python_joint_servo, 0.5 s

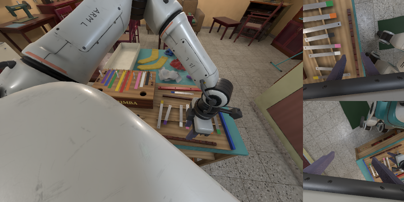R joints 5 136 27 104 -36 103 -150, 303 -319 496, 0 0 -100, 0 100 0, 128. L joints 116 10 -128 109 -72 52 28, 376 44 129, 0 0 -100, -83 -56 0, 50. Torso joints 380. Base. Head 42 52. Camera 126 50 582, 46 41 -78, 67 -74 0
right.servo_j([0.096, 2.367, 0.471, 1.809, -0.633, 1.794, -2.626])
right.gripper.move(0.128)
left.servo_j([2.019, 0.182, -2.241, 1.908, -1.264, 0.914, 0.485])
left.gripper.move(0.050)
torso.move(0.380)
base.move(0.000, 0.000, 0.000)
head.move(0.732, 0.901)

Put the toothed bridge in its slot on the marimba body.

right.servo_j([0.096, 2.367, 0.471, 1.810, -0.633, 1.794, -2.626])
left.servo_j([1.854, 0.199, -2.259, 1.911, -1.483, 0.890, 0.600])
left.gripper.move(0.030)
head.move(0.730, 0.901)
